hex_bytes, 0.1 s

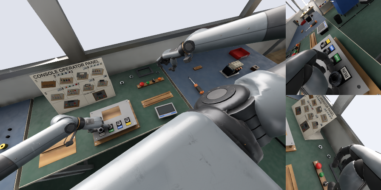R 132 425 456, 0 100 1, -84 0 54, 19, tips 17 22 108, 26 70 109, 6 44 75, -13 40 66. L -261 658 170, 1 100 -1, -92 0 -39, 20, tips 17 -22 108, 26 -71 110, 6 -45 63, -14 -42 57. Base. Head -33 57. Camera 715, 0 84 54, 100 0 0

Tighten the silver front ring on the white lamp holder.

800800800800800800CE880080080080080080080080080080080080080D8077FB7FC7FD621CBE8008008008008008008008008007FE808811800800800800800
